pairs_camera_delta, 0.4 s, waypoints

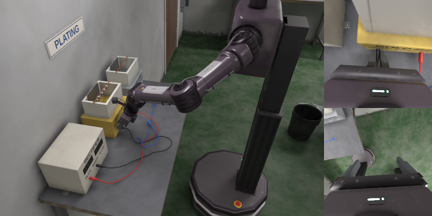R 138 -613 1543, 1 78 62, 32 -59 74, 110. L -212 91 1290, -47 62 63, 23 -61 76, 11. Base. Camera 925, -1 -78 -62

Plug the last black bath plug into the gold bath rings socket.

R: position x=+1 y=+0 z=+0 rotation rx=+0.0 ry=-0.1 rz=+0.1 | L: position x=+1 y=-1 z=-1 rotation rx=+0.2 ry=-0.5 rz=+0.3 grip=+17 | base forward=+0 left=+0 turn_left=+0.0
